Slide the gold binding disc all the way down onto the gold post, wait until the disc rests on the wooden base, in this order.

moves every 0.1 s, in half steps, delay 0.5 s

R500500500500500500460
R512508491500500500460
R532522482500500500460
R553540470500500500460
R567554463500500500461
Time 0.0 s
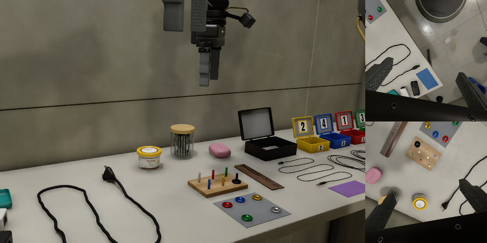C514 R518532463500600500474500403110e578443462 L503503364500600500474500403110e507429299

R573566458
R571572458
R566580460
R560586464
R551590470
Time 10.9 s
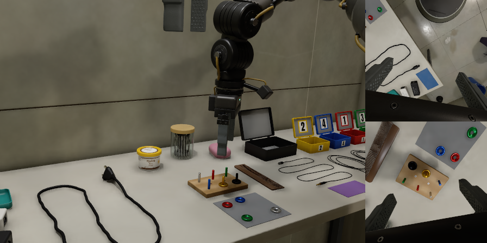C514 R529570457500600500474500403109e576465475 L503503364500600500474500403110e507429299

hold
hold
hold
hold
hold
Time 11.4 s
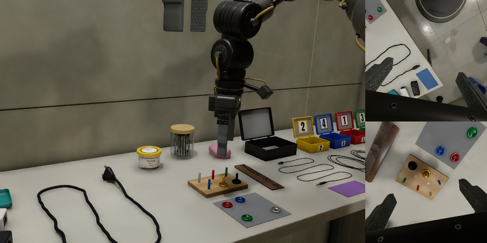C514 R529570457500600500474500403109e576465475 L503503364500600500474500403110e507429299

done
